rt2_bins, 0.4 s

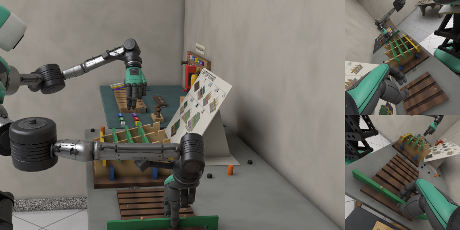R 539 -481 28, 0 0 -100, 11 99 0, 6, tips 15 35 124, 24 56 125, 6 56 125, -10 40 66, -21 39 59. L 586 255 140, 0 0 -100, 9 100 0, 18, tips 15 -31 124, 23 -64 126, 6 -63 125, -10 -40 66, -22 -39 59. Base. Camera 227 -1507 531, 28 93 -23, 96 -28 3

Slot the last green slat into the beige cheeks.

0 129 130 144 128 128 126 255 128 129 128 128 127 128 128 127 128 128 128 125 128 128 126 128 128 128 128 128 128 208 128 128 128 128 128 128 128 128 128 128 128 128 128 128 128 128 128 128
